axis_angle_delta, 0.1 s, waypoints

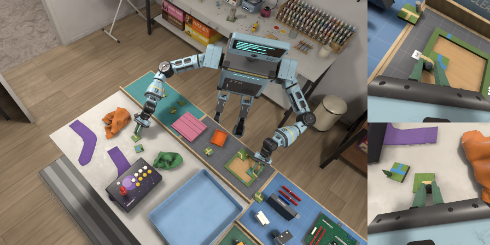R 575 -648 27, 67 -26 -69, -37 -93 0, 15. L 635 215 29, 63 -17 -76, -25 -97 1, 27. Base. Camera 1467 -159 1624, -56 -10 -83, -25 97 5

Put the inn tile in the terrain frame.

right position: 0.1 0.0 2.4; rotation: -0.60 0.50 0.63 0.6; gripper: 0.0
left position: -0.6 1.1 3.8; rotation: -0.10 -0.45 -0.89 0.7; gripper: 3.3
base: 0.1 0.0 0.0
